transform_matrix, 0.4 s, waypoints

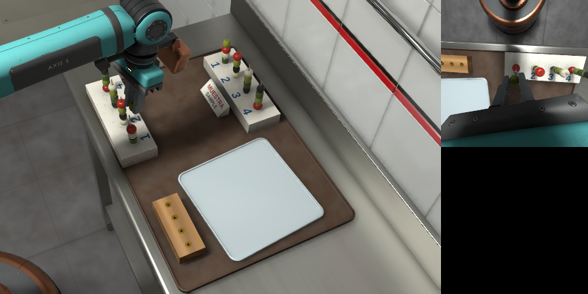R 582 -83 167, -21 0 -98, 0 100 0, 18. Camera 109 -810 1132, 44 42 -79, 74 -67 5
matrix: -0.979 0.000 -0.206 0.582 -0.001 1.000 0.003 -0.083 0.206 0.003 -0.979 0.167; gripper: 0.018

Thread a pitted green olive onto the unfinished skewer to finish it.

matrix: -0.979 0.000 -0.206 0.577 0.000 1.000 0.002 -0.082 0.206 0.002 -0.979 0.165
